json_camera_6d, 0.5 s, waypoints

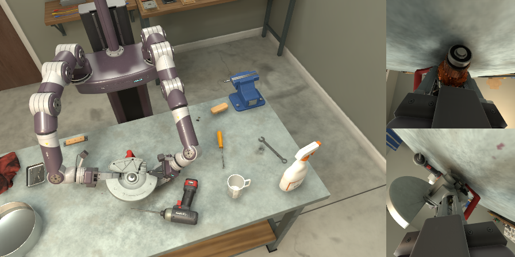R -318 197 1164, 95 8 29, -29 -4 96, 13. L -169 213 1209, -74 53 40, 12 70 -70, 62. Base. Camera 2007, -3 -62 -78
{"right": {"position": [-0.318, 0.197, 1.164], "rotation": [-0.091, 0.996, 0.012, -0.292, -0.038, 0.956], "gripper": 0.013}, "left": {"position": [-0.169, 0.213, 1.209], "rotation": [0.658, 0.471, 0.588, 0.124, 0.701, -0.702], "gripper": 0.062}, "base": [0.000, 0.000, 0.000]}

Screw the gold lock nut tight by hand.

{"right": {"position": [-0.317, 0.198, 1.164], "rotation": [-0.110, 0.993, 0.052, -0.291, -0.082, 0.953], "gripper": 0.024}, "left": {"position": [-0.169, 0.213, 1.210], "rotation": [0.658, 0.472, 0.587, 0.124, 0.701, -0.702], "gripper": 0.052}, "base": [0.000, 0.000, 0.000]}
